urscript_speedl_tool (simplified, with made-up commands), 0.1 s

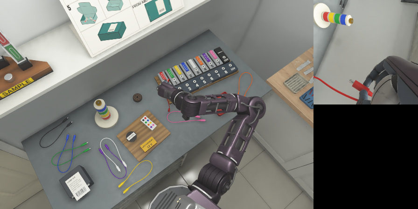R 28 855 487, 10 58 81, -99 0 13, 1, tips 14 29 91, 15 47 92, 5 37 53, -9 36 47, -19 35 43. Base. Camera 1261, -2 91 42, 100 2 0

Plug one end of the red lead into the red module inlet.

speedl(in_tool([0.000, 0.000, 0.000, 0.00, 0.00, 0.00]), a=5)
rq_move(255)
set_thumb([0.000, 0.000, 0.000])
set_index([0.000, 0.000, 0.000])
set_middle([0.000, 0.000, 0.000])
set_ring([0.000, 0.000, 0.000])
set_little([0.000, 0.000, 0.000])
set_base([0.000, 0.000, 0.00])
